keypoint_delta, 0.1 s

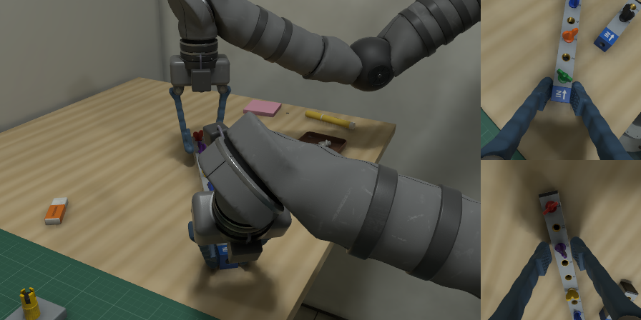R -67 362 772, 0 100 1, 99 0 14, 29. L -12 387 487, -11 81 58, 98 0 19, 24. Camera 1207, 1 46 89, 100 -1 0

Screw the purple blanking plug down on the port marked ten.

R499500502530501501473500493 L500500500476499495524499504
